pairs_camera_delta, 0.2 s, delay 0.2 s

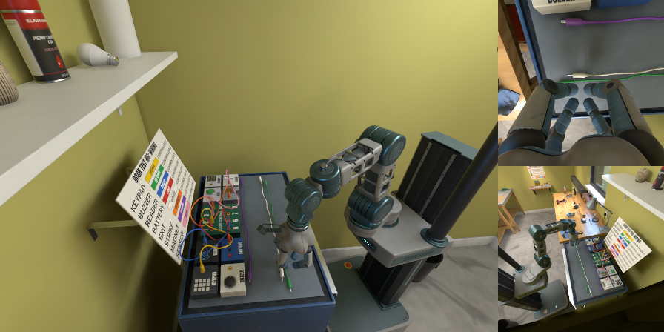R 130 292 706, -2 84 55, 71 -38 60, 21, tips 0 -20 158, 20 0 158, 0 20 158, -19 0 158. Base. Camera 1676, -1 -83 -55

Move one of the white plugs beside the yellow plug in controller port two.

position x=+3 y=+7 z=+2 rotation rx=+0.5 ry=+1.6 rz=-0.7 grip=+1 thumb thumb_x=+0 thumb_y=+0 thumb_z=+0 index index_x=+0 index_y=+0 index_z=+0 middle middle_x=+0 middle_y=+0 middle_z=+0 ring ring_x=-1 ring_y=+0 ring_z=+0 | base forward=+0 left=+0 turn_left=+0.0
